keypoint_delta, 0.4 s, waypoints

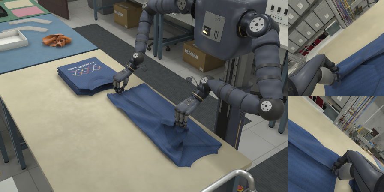R -135 959 1552, -14 99 -10, -82 -17 -55, 0, tips 13 41 124, 21 52 126, 5 51 127, -12 47 121, -28 49 109. L 163 882 1155, -15 99 -9, 82 17 55, 0, tips 15 -38 125, 22 -51 126, 2 -47 124, -13 -47 122, -28 -49 109. Base. Camera 1783, 0 54 84, 100 0 0

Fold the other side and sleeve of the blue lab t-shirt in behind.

R501500502500500500500501500t508542475i498476488m501485492r500500500l500501500 L522528514503499501503500501t505459477i496527487m502508495l500500500
